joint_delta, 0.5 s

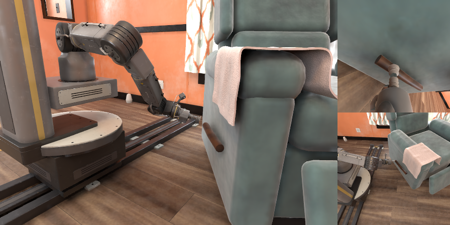R joints 103 89 41 113 -16 -75 67, 329 -455 279, 42 -87 -26, -27 -39 88, 40. Torso joints 19. Base. Camera -470 -842 571, 79 55 -29, 57 -82 1

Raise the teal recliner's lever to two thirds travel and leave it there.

R472571464410458507533500
